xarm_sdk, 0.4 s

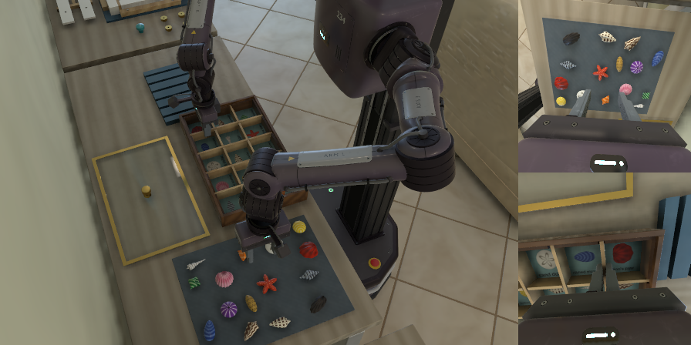R 437 -160 39, 1 0 -100, 0 -100 0, 5. L 463 360 163, 0 0 -100, 100 0 0, 50. Base. Camera 687 898 1198, -23 -57 -79, -93 37 0
right.set_servo_cartesian([437.3, -160.2, 39.4, -180.0, -0.4, -0.1])
right.set_gripper_position(39)
left.set_servo_cartesian([462.9, 360.5, 163.4, 180.0, 0.0, 90.2])
left.set_gripper_position(389)
base.move(0.0, 0.0, 0.0)

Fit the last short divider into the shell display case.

right.set_servo_cartesian([436.9, -159.9, 34.4, -179.9, -0.1, -0.1])
right.set_gripper_position(0)
base.move(0.0, 0.1, 0.0)
